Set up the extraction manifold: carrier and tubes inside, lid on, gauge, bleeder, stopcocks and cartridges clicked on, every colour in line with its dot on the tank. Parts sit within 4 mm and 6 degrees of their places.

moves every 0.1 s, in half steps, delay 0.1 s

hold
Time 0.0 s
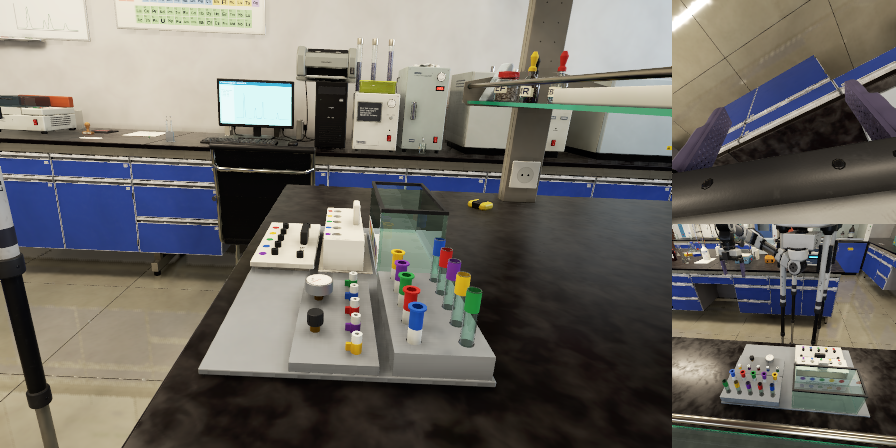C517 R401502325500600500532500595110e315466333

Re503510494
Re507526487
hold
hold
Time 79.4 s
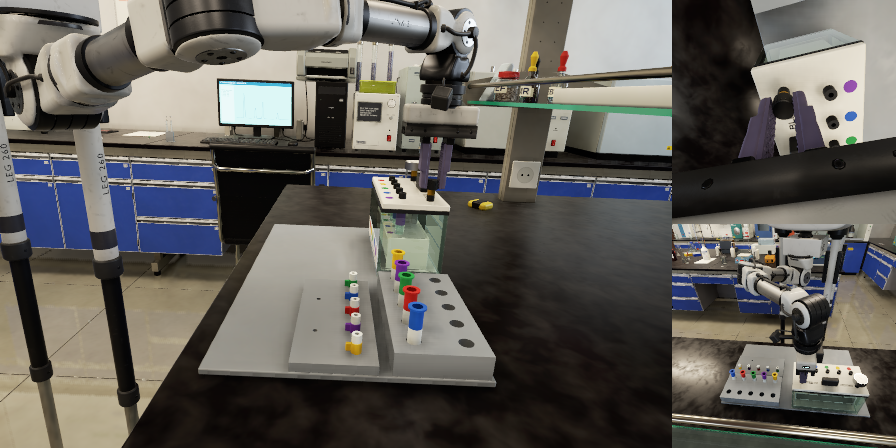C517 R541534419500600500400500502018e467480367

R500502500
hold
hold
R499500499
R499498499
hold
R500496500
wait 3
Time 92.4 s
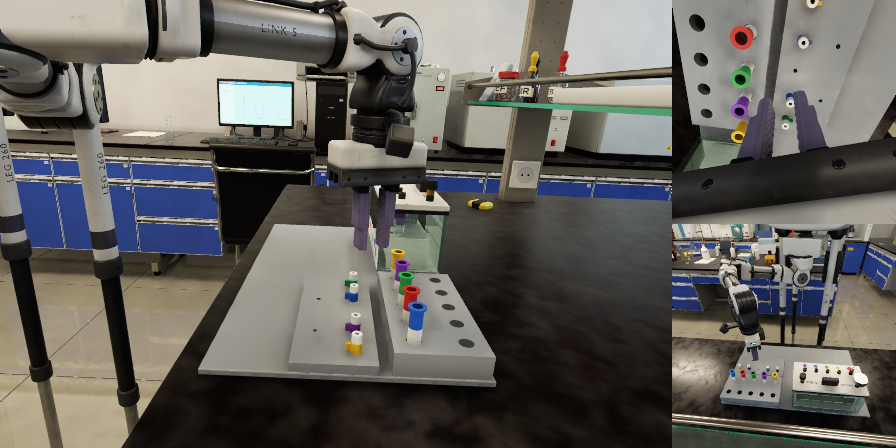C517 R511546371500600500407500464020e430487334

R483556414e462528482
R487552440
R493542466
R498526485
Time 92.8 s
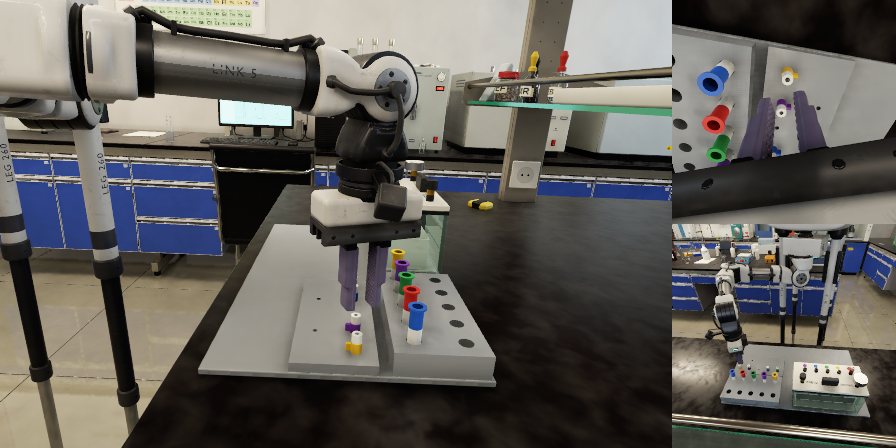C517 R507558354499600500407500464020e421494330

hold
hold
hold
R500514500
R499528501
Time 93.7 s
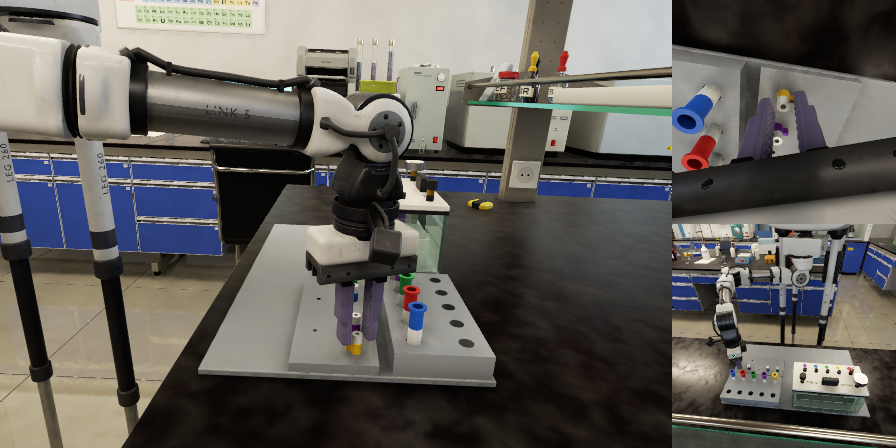C517 R507565353499600500407500464020e421498329

hold
R500500500500500500480
hold
hold
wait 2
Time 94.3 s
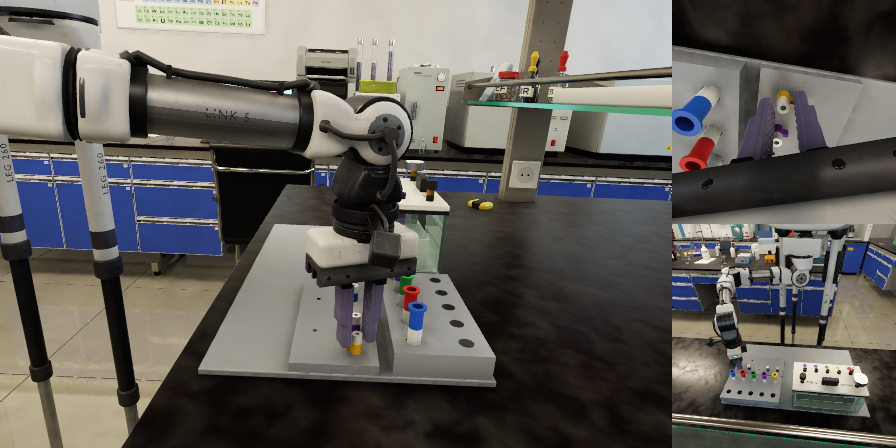C517 R507565353500600500407500464011e421498329

hold
R500496500
R500480500
R502460504e503474503
R505436521e510460507
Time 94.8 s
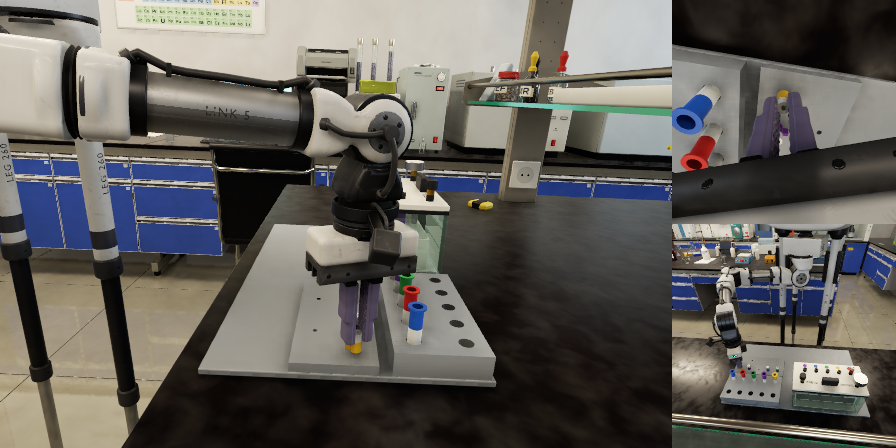C517 R507563353500600500407500464010e421496329

R509420543e517456511
R516422569e533462517
R519432585e542462522
R521444601e555468529
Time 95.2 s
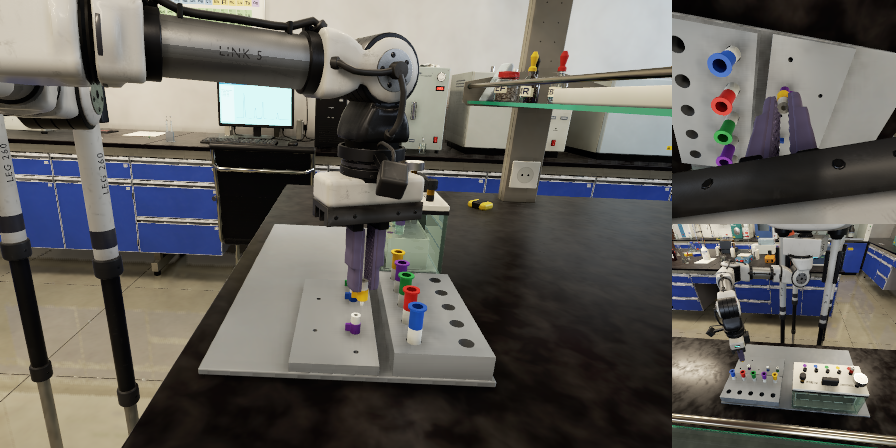C517 R509550361500600500407500464010e424489331

R523452605e559474533
R522460607e561476537
R523464608e563476541
R525466609e564478545
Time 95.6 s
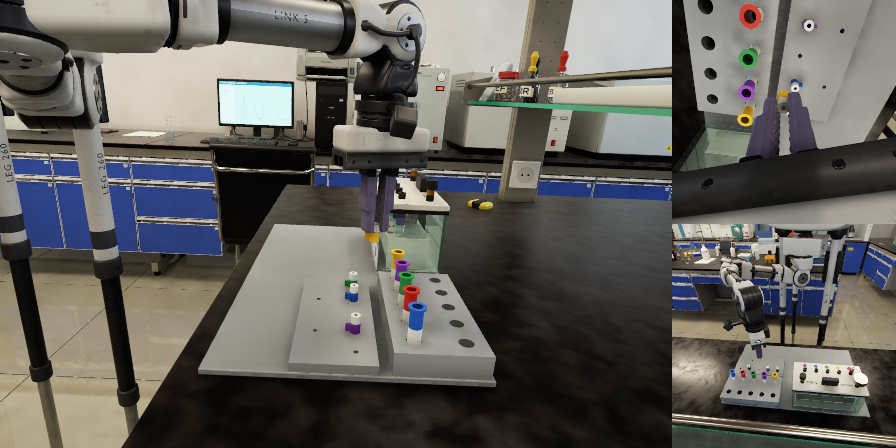C517 R514539384500600500407500464010e439482340

R525470609e565478551
R523474611e565482557
R523474611e565482562
R525476612e564484567
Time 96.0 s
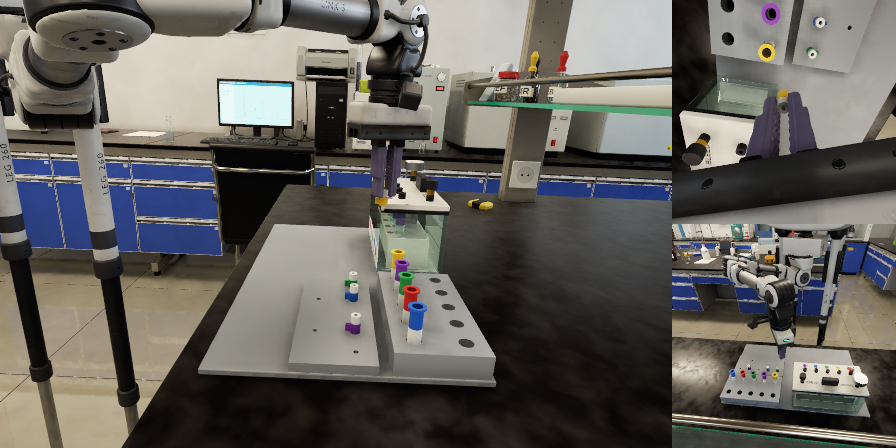C517 R520533406499600500407499464010e452478351

R525480612e563488571
R523484614e561494575
R525488612e559494581
R523492611e555494585
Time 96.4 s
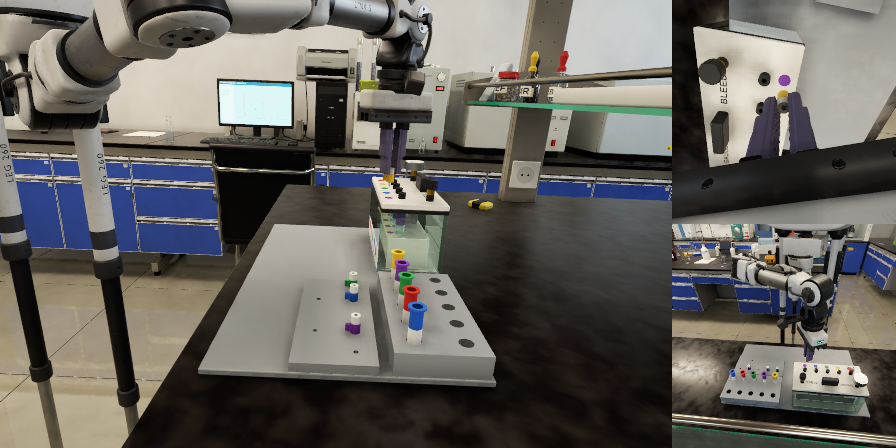C517 R524529426499600500407499464010e462476362

R522496604e547500581
R518504581e535504565
R512512555
R507512525
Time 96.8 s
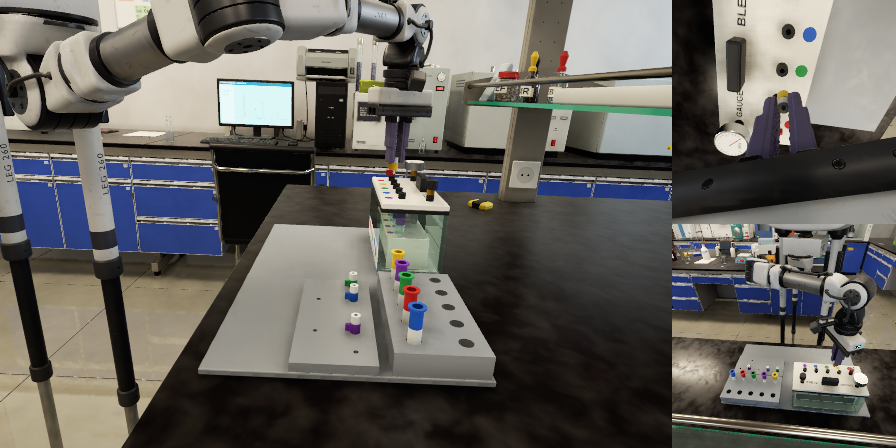C517 R529528448500600500407499464010e473476380

hold
R500500500
hold
hold
R500502500
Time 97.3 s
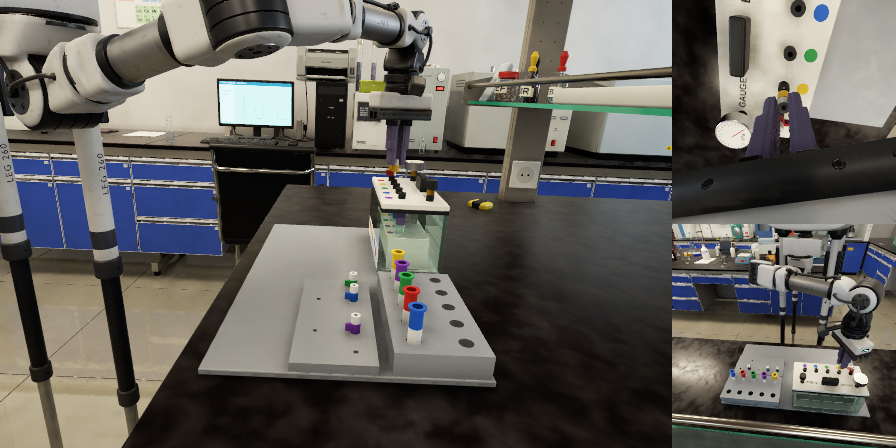C517 R530529450500600500407500464010e473477380

R499508501
R499512501
R499512501
R500512500
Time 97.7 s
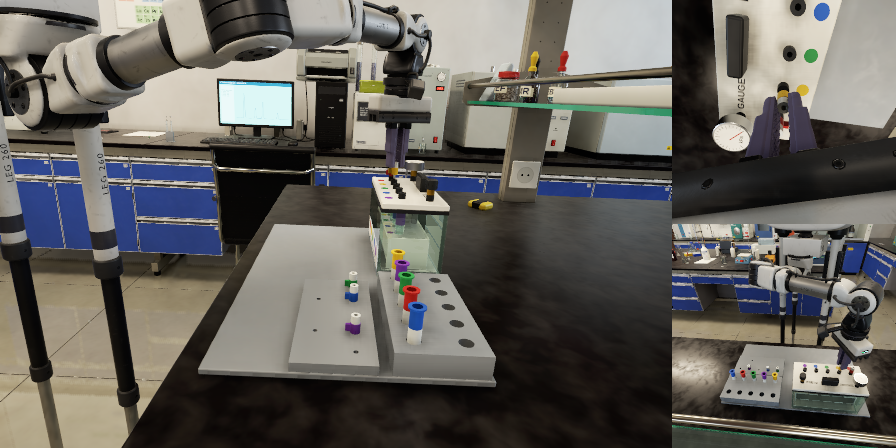C517 R530531450500600500407500464010e473478380

R500512500
R500512500
R500512500
R500514500
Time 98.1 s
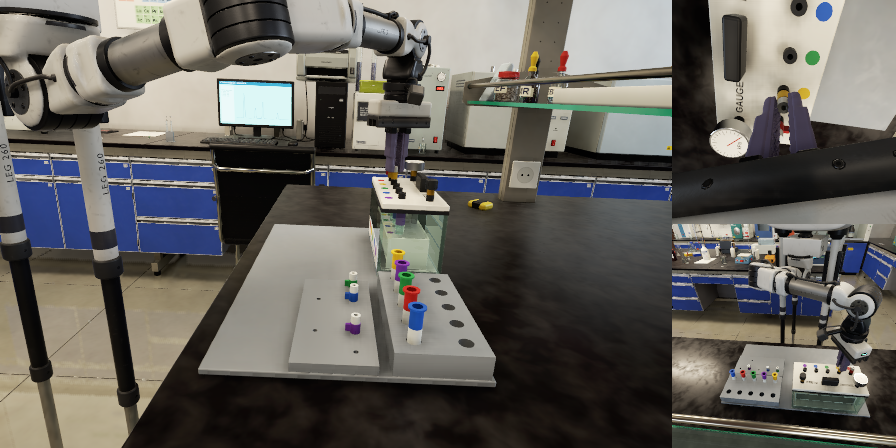C517 R530533450500600500407500464010e474479380

R500518500
R500524500
R500528500
R503502500500500500500
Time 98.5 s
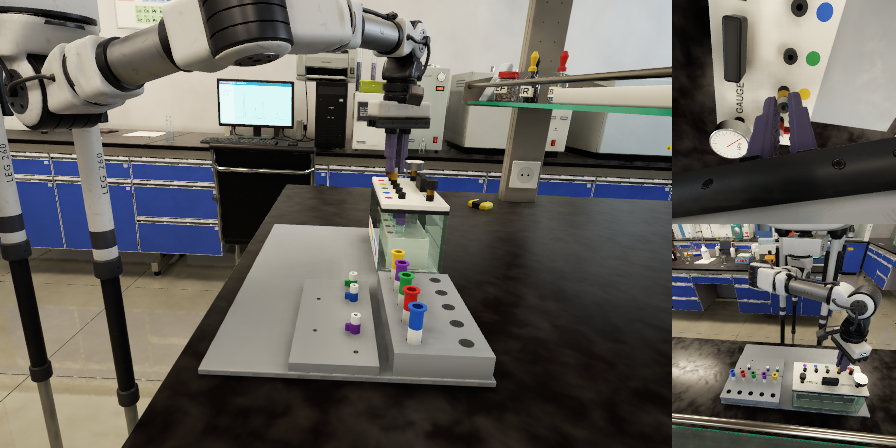C517 R530533450501600500407501464010e474479380

R500502500500500503500
hold
hold
hold
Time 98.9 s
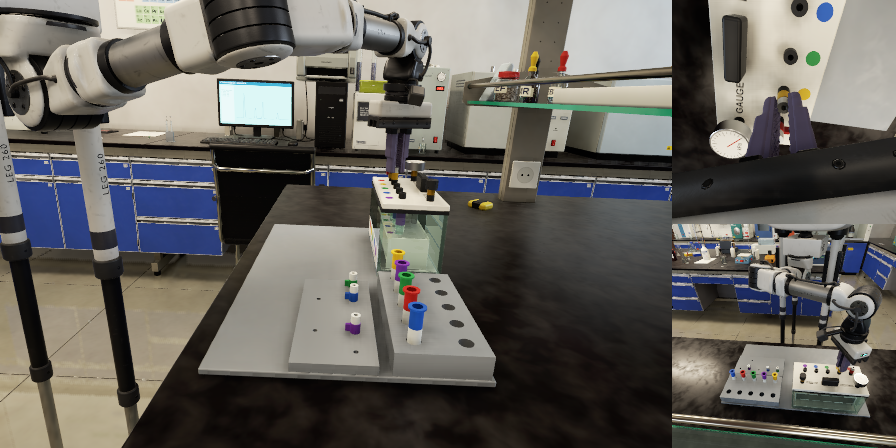C517 R530533450500600500407500464010e474480380

R500502500
hold
R500500500
R499498499
R499496499
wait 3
R500500500
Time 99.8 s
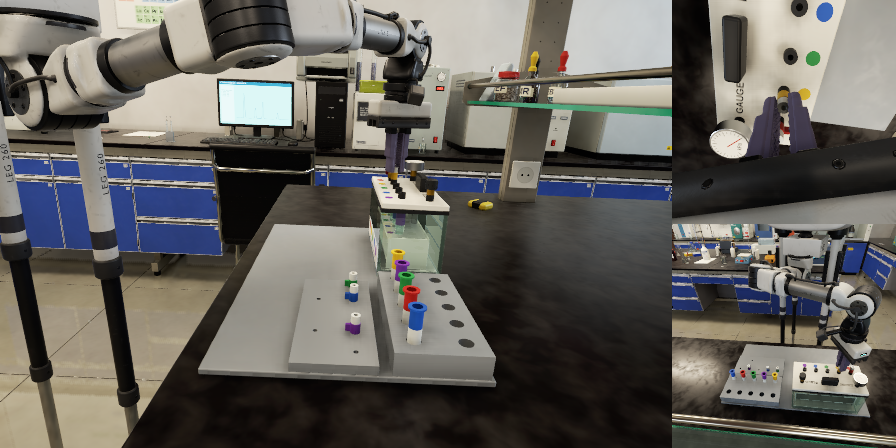C517 R530533450500600500407500464010e474480380

R500502500500500500510
hold
hold
hold
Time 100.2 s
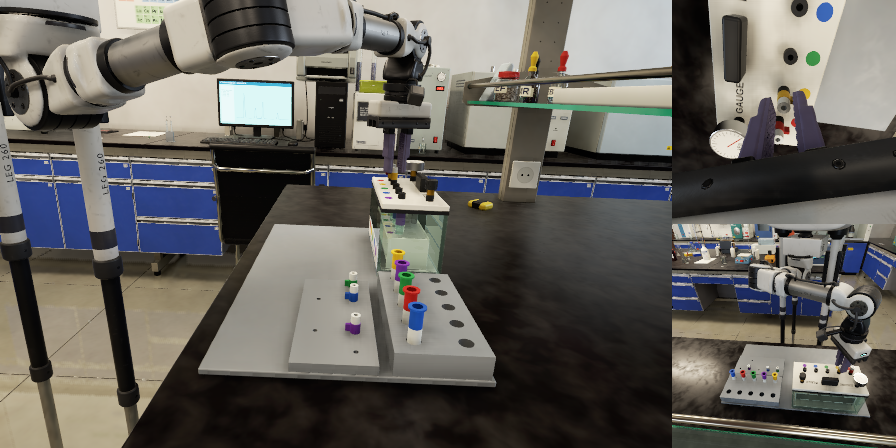C517 R530533450500600500407500464020e474480380

R500498500
R500484500
R498466496
R491450478e484470485
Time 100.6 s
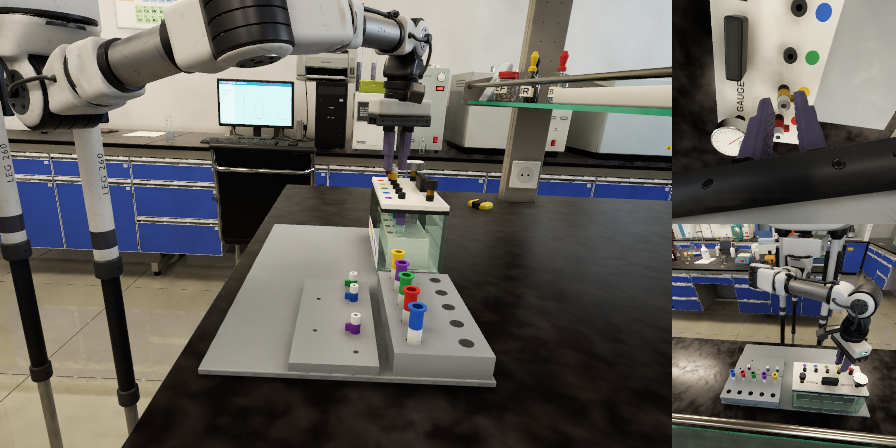C517 R530530450499600500407500464020e474479380

R482446451
R474464425
R468492408e453494421
R464516400e447502416
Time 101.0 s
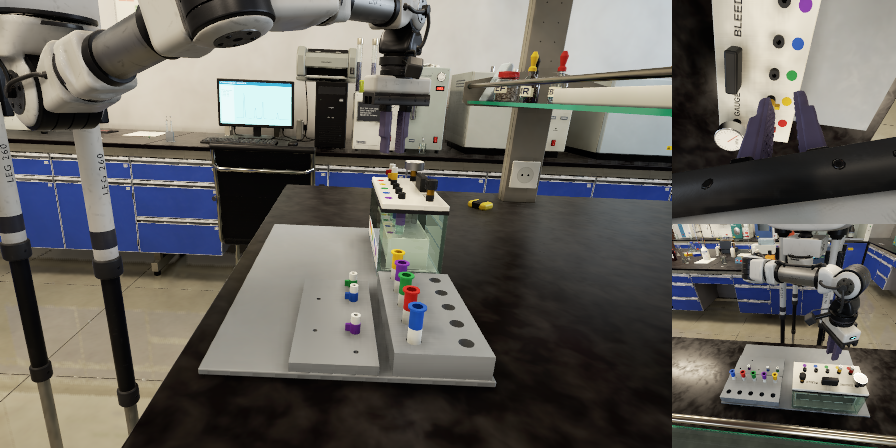C517 R525523437500600500407500464020e466475369

R463528401e444514416
R463540404e444522422
R466548407e443524429
R468556411e443528435
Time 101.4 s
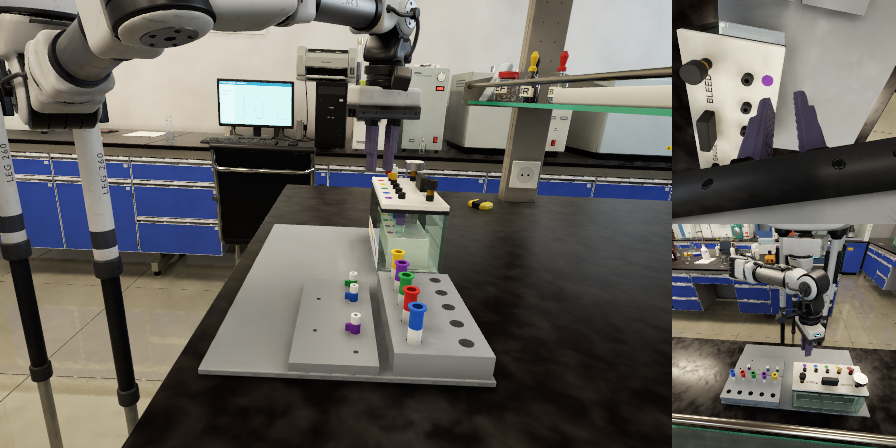C517 R517531417500600500407500464020e454478353

R469560415e444532440
R471568419e447538446
R473576426e448538453
R478584442e462542465
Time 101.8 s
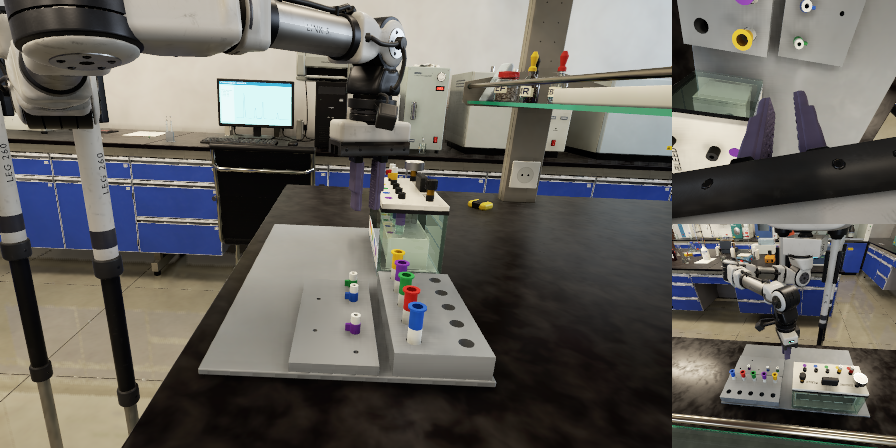C517 R511542403500600500407500464020e446483344

R483586457e470544473
R492572476e488536486
R497552489e497526494
R500528497e500508500
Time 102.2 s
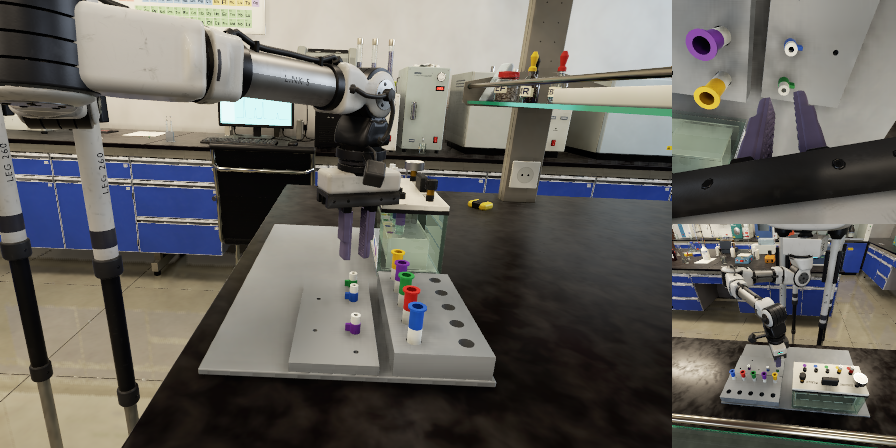C517 R508559395499600500407499464020e439493338

Re500502500
hold
hold
hold
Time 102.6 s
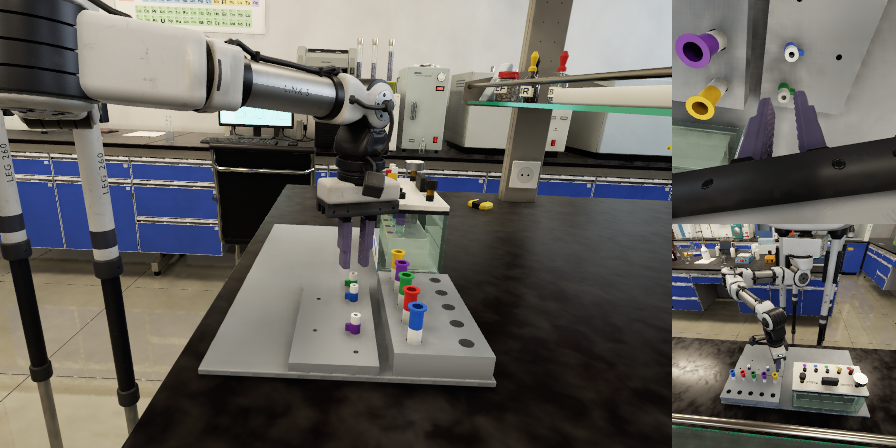C517 R508560395499600500407500464020e439493338

R500514500
R499526501
R499528501
R501520501
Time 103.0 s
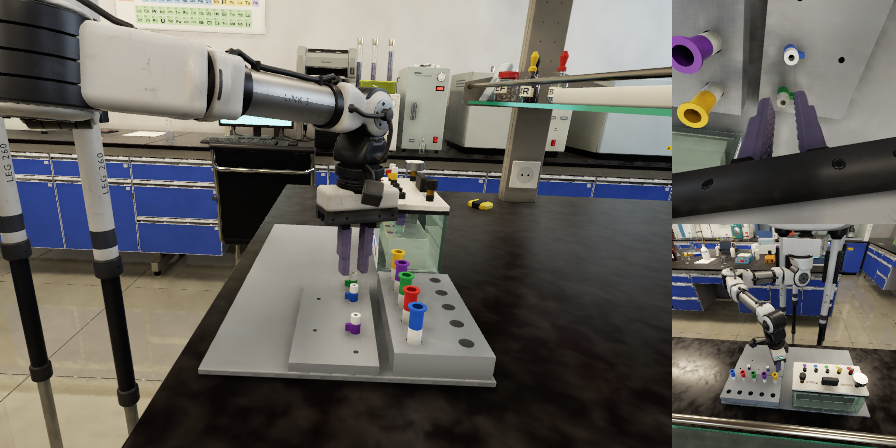C517 R508564395499600500407499464020e440495338

hold
R500504500
hold
R500500500500500500480
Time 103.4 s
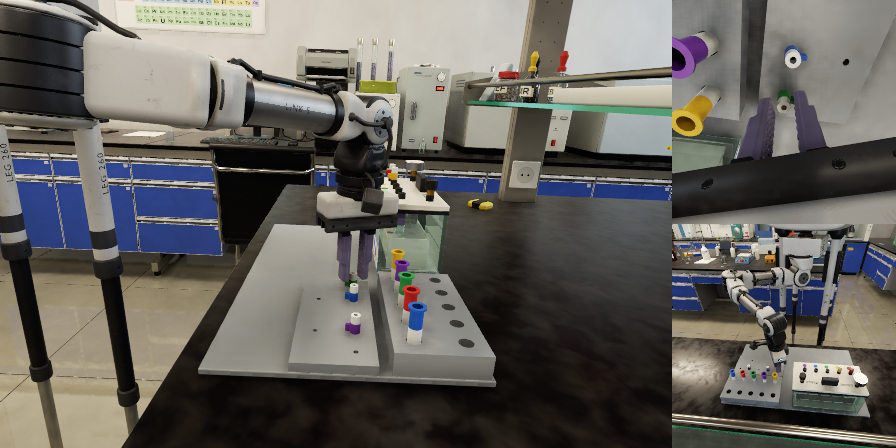C517 R508565395499600500407499464020e440496338

hold
hold
hold
hold
hold
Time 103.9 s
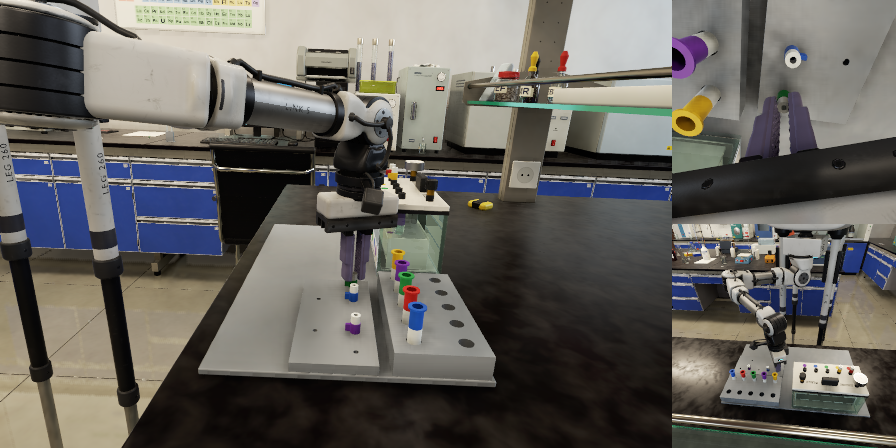C517 R508565395499600500407499464010e440496338

R500490500
R500472500
R501446501
R502422504e500458506
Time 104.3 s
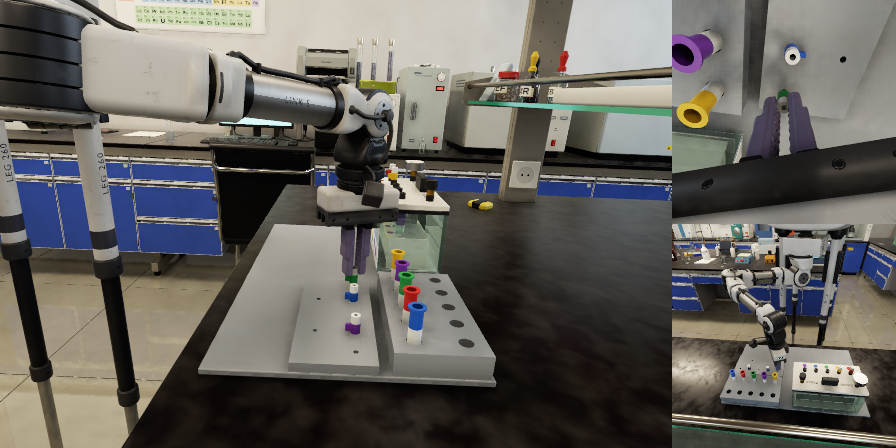C517 R508560395499600500407500464010e440494338

R506406517e508448512
R514400532e518444522
R522406550
R530418565
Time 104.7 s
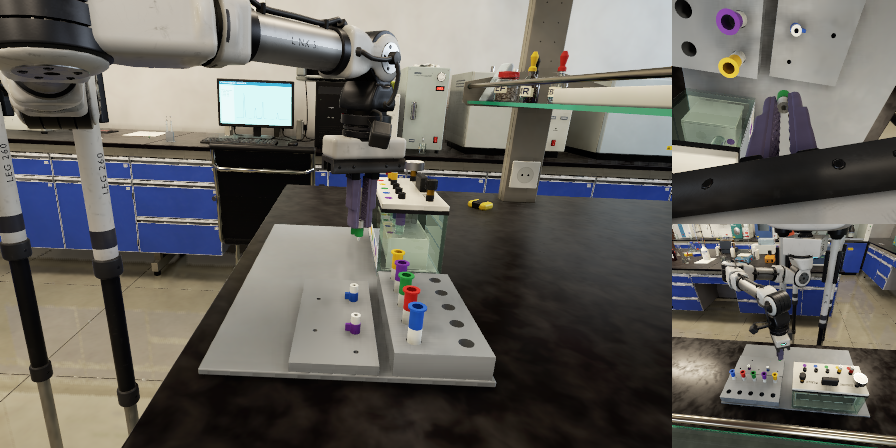C517 R511541401500600500407500464010e443483342

R535434581
R538446589e565470565
R541458594e564470572
R544468597e564478578
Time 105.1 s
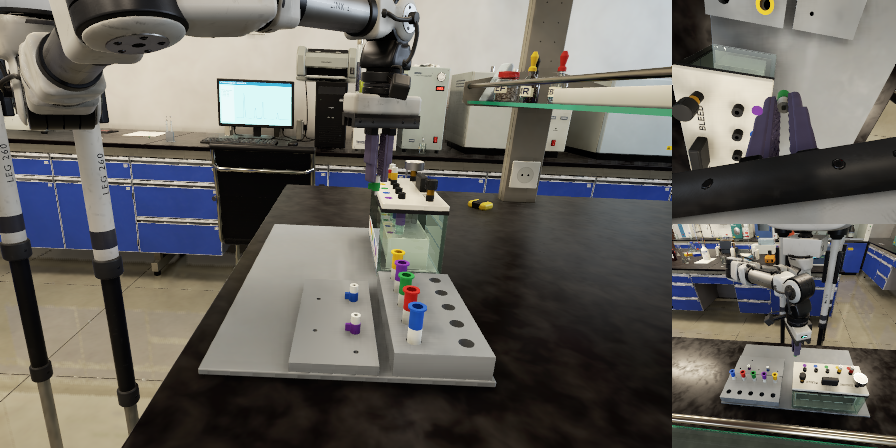C517 R519529418499600500407499464010e456477355

R545484599e563492579
R544496597e559498581
R536508582
R524518557
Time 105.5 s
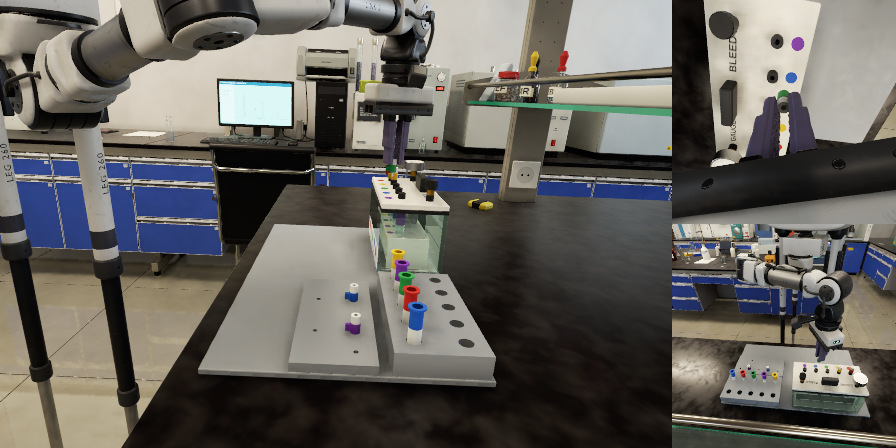C517 R528527437499600500407499464010e468476371

R514520529
hold
hold
hold
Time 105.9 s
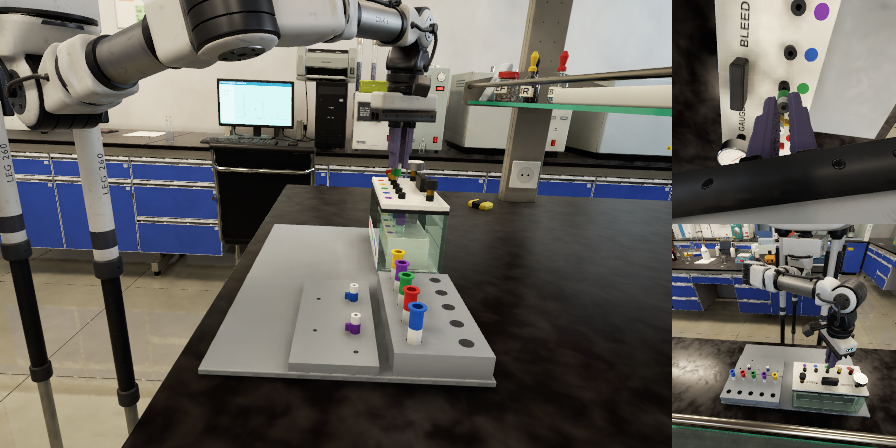C517 R530530441499600500407499464010e470478374

R500500500
hold
R500506500
R500510500
R500512500
R500512500
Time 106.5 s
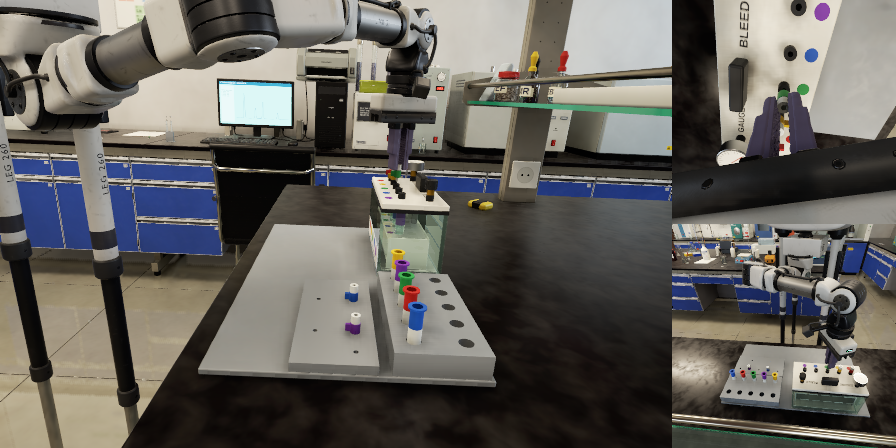C517 R530531441499600500407500464010e470479373

R499512501
R499512501
R500512500
R500512500
